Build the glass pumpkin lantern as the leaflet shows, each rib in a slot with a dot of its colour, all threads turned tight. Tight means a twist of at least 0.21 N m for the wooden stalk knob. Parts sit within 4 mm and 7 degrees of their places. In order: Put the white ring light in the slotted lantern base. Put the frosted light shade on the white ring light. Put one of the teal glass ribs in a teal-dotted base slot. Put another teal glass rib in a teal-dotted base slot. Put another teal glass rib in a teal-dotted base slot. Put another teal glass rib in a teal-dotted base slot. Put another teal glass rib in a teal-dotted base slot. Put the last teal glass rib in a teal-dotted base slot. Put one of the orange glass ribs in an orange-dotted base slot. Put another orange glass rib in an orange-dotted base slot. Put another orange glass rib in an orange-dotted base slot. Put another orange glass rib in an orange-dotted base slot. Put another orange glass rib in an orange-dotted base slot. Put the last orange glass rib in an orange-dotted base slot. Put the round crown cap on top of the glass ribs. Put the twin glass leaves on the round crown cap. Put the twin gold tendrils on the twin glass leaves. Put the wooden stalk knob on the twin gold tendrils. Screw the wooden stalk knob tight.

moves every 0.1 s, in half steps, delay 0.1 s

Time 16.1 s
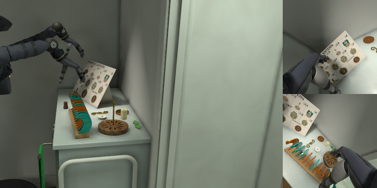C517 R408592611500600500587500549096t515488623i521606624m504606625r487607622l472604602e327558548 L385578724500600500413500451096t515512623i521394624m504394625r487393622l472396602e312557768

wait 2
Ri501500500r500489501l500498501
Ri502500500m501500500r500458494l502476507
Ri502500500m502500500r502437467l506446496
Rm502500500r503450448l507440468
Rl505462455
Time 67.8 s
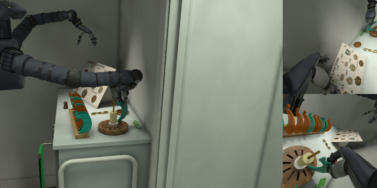C517 R478625619507598518431492572001t514538624i524554626m506555625r490543556l478542551e421581572 L403557745501600500400501505096t515512623i521394624m504394625r487393622l472396602e301523758

hold
hold
R498500498
hold
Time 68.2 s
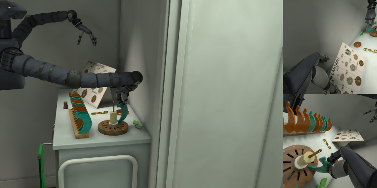C517 R478627620507598518431492572001t514538624i524554626m506555625r490543556l478542551e421581572 L403557745501600500400501504096t515512623i521394624m504394625r487393622l472396602e301523758

hold
R500508500
R500516500
R500512500
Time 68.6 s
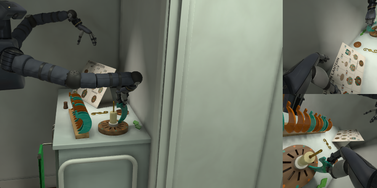C517 R478628619507598518431492572001t514538624i524554626m506555625r490543556l478542551e421582572 L403557745501600500400501504096t515512623i521394624m504394625r487393622l472396602e301523758

hold
hold
Rt502507498i499495498m500496498
Rt501502499i500498499m500499499
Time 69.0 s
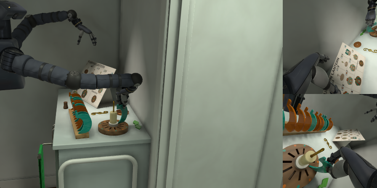C517 R478629619507598518431492572002t514537624i524554626m506555625r490543556l478542551e421582573 L403557745501600500400501504096t515512623i521394624m504394625r487393622l472396602e301523758

Rt500499500i500501500m500501500
R500496500t500498500i500503500m500502500
R500488500t500497500i500504500m500503500
R500480498i500503500m500503500
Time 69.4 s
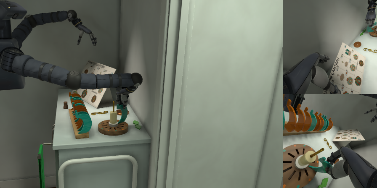C517 R478628620507598518431492572007t514535624i524556626m506557625r490543556l478542551e421582573 L403557745501600500400501504096t515512623i521394624m504394625r487393622l472396602e301523758

R502464498t500499500i500505500m500503500r500499502l500499501
R500448498t501500500m500502500r500497504l501497503
R488430505500502500500i500502500r500499505l500498504e499472474
R475420511498506500500r500499503l501499506
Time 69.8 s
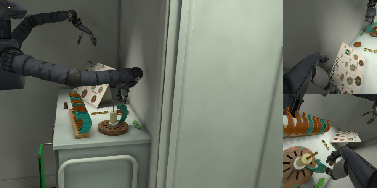C517 R478617620508598518432492572011t515534624i524561626m506560625r490541560l478540553e421577570 L403557746501600500400501504096t515512623i521394624m504394625r487393622l472396602e301523758

R449434523496510502500r500500502
R424456534496512504500r500500502l501499504
R406480543496514506500r500500502l500500502
R394498549496518506500r500500502
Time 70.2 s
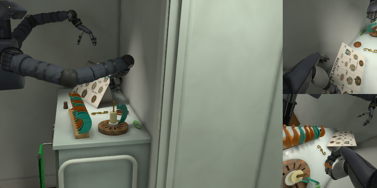C517 R462607626507599514439493579011t515534624i524561626m506560625r490541563l479539559e417578557 L403557745501600500400501505096t515512623i521394624m504394625r487393622l472396602e301523758

R386508554496520508500r500500502l500500501e473512447
R386512552496518508500r500500502e480504461
R386514552496518508500r500500502e485504473
R386514554496520508500
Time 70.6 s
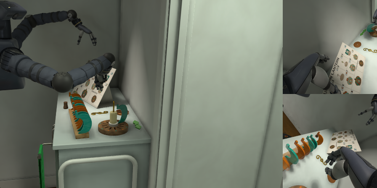C517 R437609638504600509451494587011t515534624i524561626m506560625r490541565l478539560e412580548 L403557745501600500400501505096t515512623i521394624m504394625r487393622l472396602e301523758

R388514551496520508500r500499501
R390518551496518508500
R404526545496516506500
R422534536498512506500
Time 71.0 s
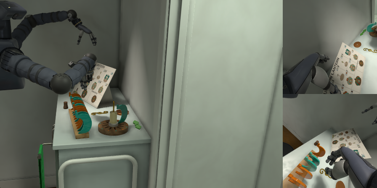C517 R413613648500600505464496593011t515534624i524561626m506560625r490540566l478539560e412582548 L403557745501600500400501505096t515512623i521394624m504394625r487393622l472396602e301523758

R453538522500508504500
R482538509
R498526500
R500510498
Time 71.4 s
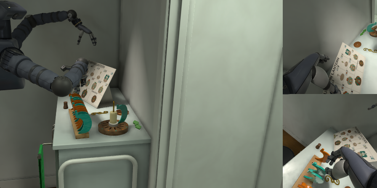C517 R407621651499600505467495594011t515534624i524561626m506560625r490540566l478539560e412585549 L403557745501600500400501505096t515512623i521394624m504394625r487393622l472396602e301523758

hold
hold
R502506496
R504514492
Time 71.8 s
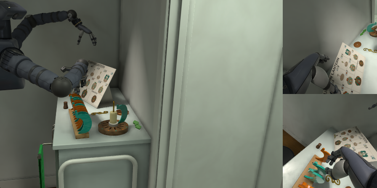C517 R407621651499600505467495594011t515534624i524561626m506560625r490540566l478539560e411585549 L403557746501600500400501505096t515512623i521394624m504394625r487393622l472396602e301523758

R504518492
R502518494
R500518498e498498496
R498518502
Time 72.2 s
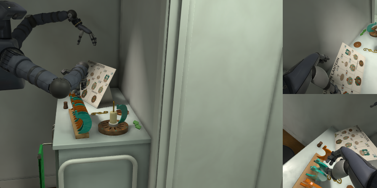C517 R407625650498600505467495594011t515534624i524561626m506560625r490540566l478539560e410586547 L403557745501600500400501505096t515512623i521394624m504394625r487393622l472396602e301523758

R498516506500498500500
R496514508
R498508506
hold
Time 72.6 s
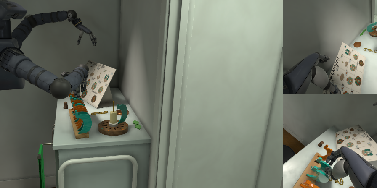C517 R407628651498600505466495594011t515534624i524561626m506560625r490540566l478539560e411587548 L403557746501600500400501504096t515512623i521394624m504394625r487393622l472396602e301523758

hold
hold
hold
Rt500504501i500494500m500495500
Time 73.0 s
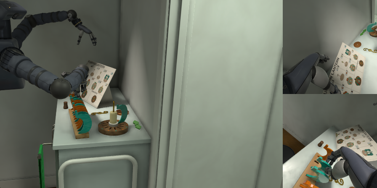C517 R407628651498600505466495594011t515534624i524561626m506560625r490540566l478539560e411587549 L403557745501600500400501504096t515512623i521394624m504394625r487393622l472396602e301523758

R500500500500502500500
Rt500504500i499494500m500495500
Rt500506500i499494500m500495500
Rt500504499i499498499m500499499
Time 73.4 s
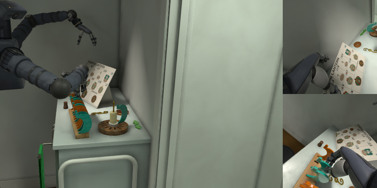C517 R407628651498600505467495594003t515537625i524555627m506555626r490540566l478539560e410587548 L403557745501600500400501504096t515512623i521394624m504394625r487393622l472396602e301523758

Rt501508497i499496498m500498498r500500499l500500499
R500498500t502513495i499495497m499496497r500500497l501500497
R500488500t502513495m499494497
R498478500r500500497l501501497
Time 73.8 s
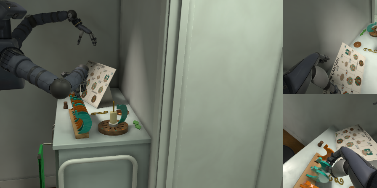C517 R407627651498600505467495594001t515538624i524555626m506555625r490540564l479539557e411587548 L403557745501600500400501504096t515512623i521394624m504394625r487393622l472396602e301523758

R498470500t501511496i498494497r500500497l501501497
R500462500r500500497
R500440500
R500416502i499494498r500501497l500500498
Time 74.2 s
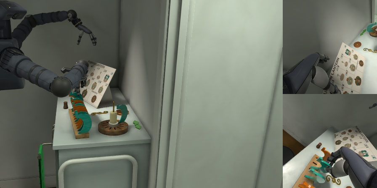C517 R407618651499600505467495594001t514538624i523555625m506555625r490540560l479540554e412583549 L403557745501600500400501504096t515512623i521394624m504394625r487393622l472396602e301523758

R500396502
R502384498
R514382491500504500500r500501498l500501498e515452513
R529390481500506502500e508450506
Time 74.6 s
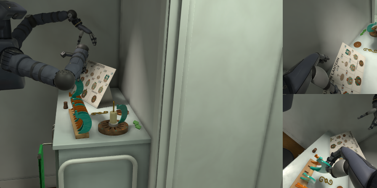C517 R408594650499600505468495595001t515538624i524555625m506555625r490541558l479540552e415575552 L403557746501600500400501504096t515512623i521394624m504394625r487393622l472396602e301524758

R552406465500512502500
R574426452500516500500r499501499l500501499
R589452444500520500500 L500502498
R597470439500522500500
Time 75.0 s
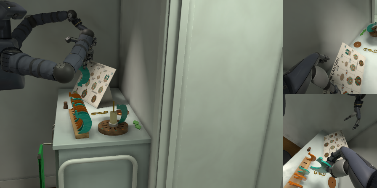C517 R424577641499600506480494598001t515538624i524555625m506555625r490542556l478542551e414568549 L403557745501600500400501504096t515512623i521394624m504394625r487393622l472396602e301523758

R601482435498522500500
R601484437498522500500
R599484437500524498500e493486486
R599484437500524498500e498486492
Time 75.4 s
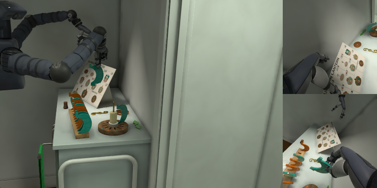C517 R446573627499600506497494600001t515538624i524555625m506555625r490542556l478542551e411566545 L403557745501600500400501504096t515512623i521394624m504394625r487393622l472396602e301523758

R601486435500522498500e502490506
R599488437500522498500e507488512
R599496439498522498500e509484516
R597510441498522500500
